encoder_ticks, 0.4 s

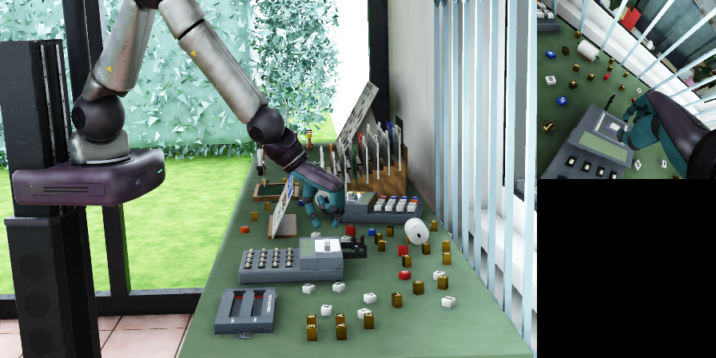R joints 27 41 22 109 11 -3 -34, 570 -29 105, 0 0 -100, 99 16 0, 11, tips 15 29 124, 15 65 125, 6 43 74, -10 40 66, -22 39 59. Torso joints 720. Base. Camera 833 -1432 501, -26 94 -21, 97 25 -5
2353,2510,2300,3293,2174,2016,1657,11,15,29,124,15,65,125,6,43,74,-10,40,66,-22,39,59,720,0,0,2048

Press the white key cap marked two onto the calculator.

2358,2513,2303,3291,2172,2017,1655,11,15,30,124,15,65,125,6,44,74,-10,40,66,-21,39,59,720,26,-55,2047
